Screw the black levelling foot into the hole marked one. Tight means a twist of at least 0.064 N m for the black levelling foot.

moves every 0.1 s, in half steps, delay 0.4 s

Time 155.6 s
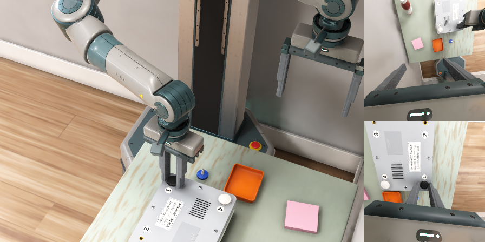C547 R500792469500600500420500560029e443718534 L572728472500600500409500541128e500644515

R499496504500634500500
R499496502500558500500
R499496502500468500510
R499496502500398500507
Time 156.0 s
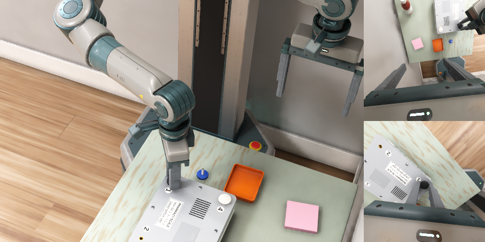C547 R499792469500600500491500600029e444722535 L572728472500600500409500541128e500644515

R499498504500366500500e498474489
R499498504502356501500
R499498504500354500500
R501498503500352500500
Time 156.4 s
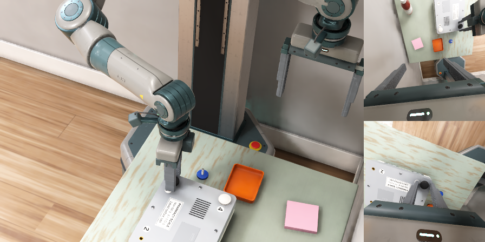C547 R499792469500600500516500599039e445724535 L572728472500600500409500541128e500644515

R499498504500352500500e497476492
R499496502500350500500
R499498504500350500500
R499496502500352500500
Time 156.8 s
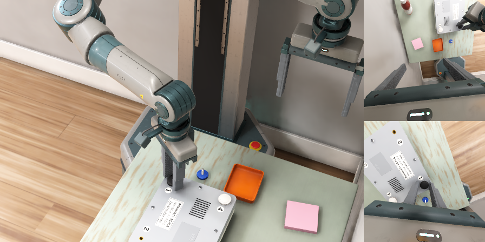C547 R500792470500600500441500581036e444720534 L572728472500600500409500541128e500644515

R499498502500352500500
R499498504502352501500e505480493
R499498504502350501500
R499496502500350500500
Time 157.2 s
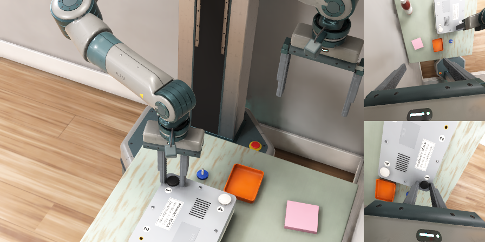C547 R499792469500600500402500521036e443716533 L572728472500600500409500540128e500644515

R501498503500352500500
R500498504500352500500e501486496
R499498504500352500500
R499496502500352500500
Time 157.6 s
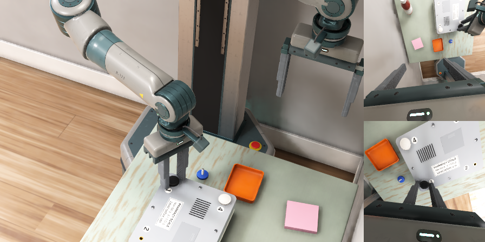C547 R499792469500600500425500434036e443713532 L572728472500600500409500541128e500644515

R499496502500352500500
R499498504500350500500e501488498
R499498504500350500500
R499498502501350498500
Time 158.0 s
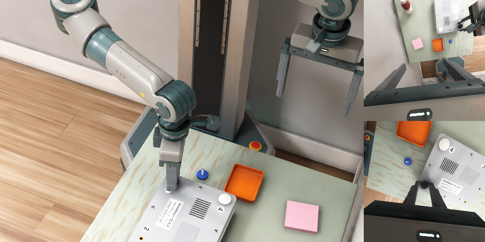C547 R500792469500600500497500400036e443711532 L572728472500600500409500541128e500644515

R499498502501352498500
R499496502500352500500e503490497
R499496504500352500500
R499496504500352500500
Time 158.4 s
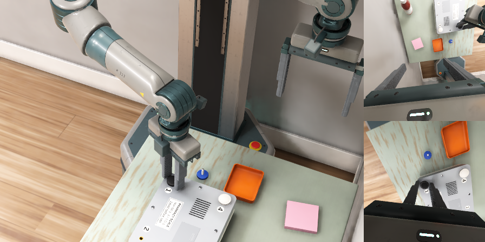C547 R500792470499600500572500430036e443709531 L572728472500600500409500541128e500644515

R499498504500358500500e506492496
R499498502500396500500
hold
hold
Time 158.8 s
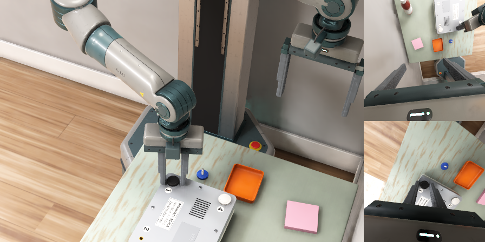C547 R500792470500600500600500506036e443708531 L572728472500600500409500541128e500644515

hold
hold
hold
R499498504500546500490
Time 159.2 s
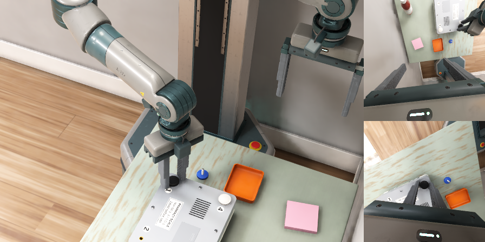C547 R500792469499600500583501555036e443706530 L572728472500600500409500541128e500644515

R499498504500592500500
R499498504500628500500e504508501
R499498504498642499500
R499498502498646499500
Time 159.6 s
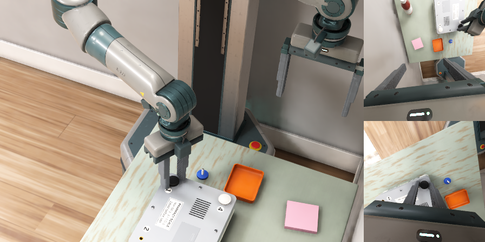C547 R500792469499600500582500557036e443706530 L572728472500600500409500541128e500644515

R499498504500500500495
hold
hold
hold
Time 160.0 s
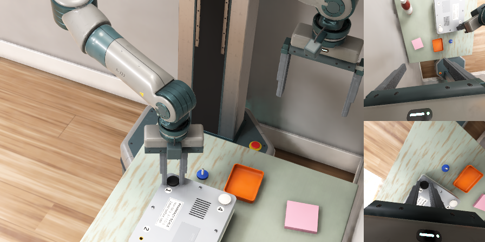C547 R500792470500600500600500504029e443707531 L572728472500600500409500541128e500644515

hold
R499498502500500500504
R499498502500522500500
R499498502500544500500
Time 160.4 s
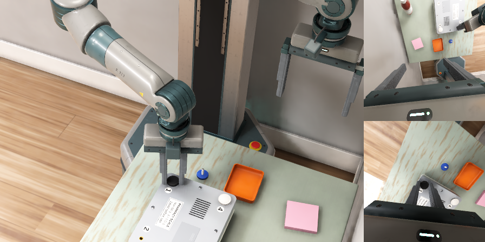C547 R500792470500600500600500500029e443708531 L572728472500600500409500541128e500644515

R499498502500560500500e504500500
R499498502499564502500
R499498504499558502500
R499498504499550502500
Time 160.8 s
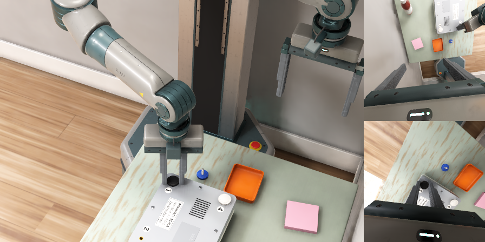C547 R500792470500600501600500498028e443708531 L572728472500600500409500541128e500644515

R499498504498542499500
R499498502498534499500
R499498502500526500500
R497498501500520500500
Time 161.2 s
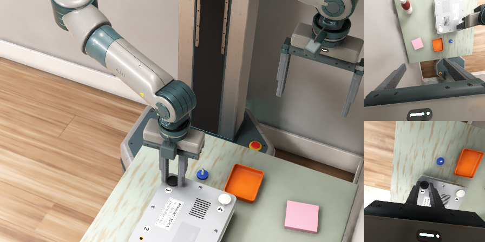C547 R500792470499600501594501466029e443708531 L572728472500600500409500541128e500644515

hold
hold
hold
hold
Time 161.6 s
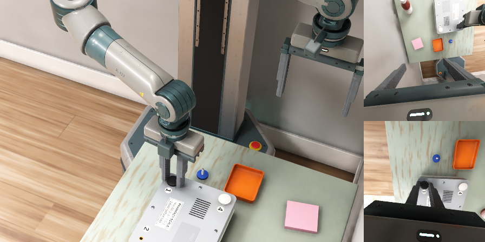C547 R500792470500600500586500450029e443708531 L572728472500600500409500541128e500644515

R499498504500502500513
hold
hold
hold
R501494503500500500506
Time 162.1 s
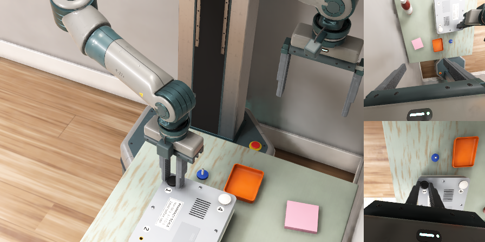C547 R500792470500600500584500447029e443709531 L572728472500600500409500541128e500644515

R501476503
R499454502500500500510
R499424502
R499404504500500500508e488444491
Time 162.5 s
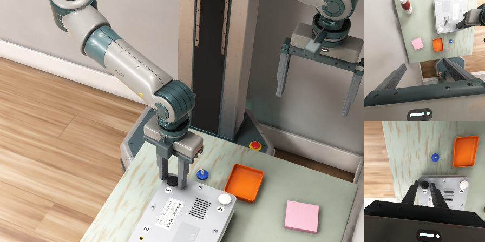C547 R499792470500600501584500446042e443709531 L572728472500600500409500541128e500644515

R500390504
R499390504500500500504
R499406504
R499428504
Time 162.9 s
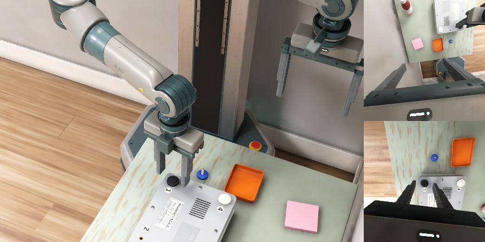C547 R499787469500600501584500446058e442706531 L572728472500600500409500541128e500644515

R499456504
hold
hold
hold
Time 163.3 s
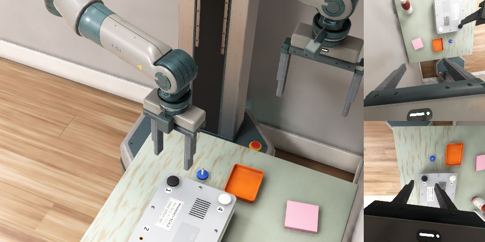C547 R500770470500600500584500446070e439696529 L572728472500600500409500541128e500644515

hold
hold
hold
hold
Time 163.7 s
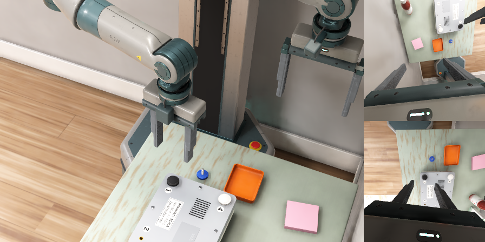C547 R499765470500600501584500446070e439693529 L572728472500600500409500541128e500644515

hold
hold
hold
hold
